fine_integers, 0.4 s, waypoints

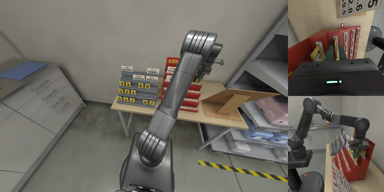R 617 -316 232, 0 0 -100, -100 -1 0, 18. Base. Camera -89 13 702, 67 12 -73, 18 -98 0
61662,-31567,23211,22291,-22132,-63,1775,0,0,0

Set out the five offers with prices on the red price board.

61798,-30246,29721,22288,-22131,-77,1775,8,-12,6
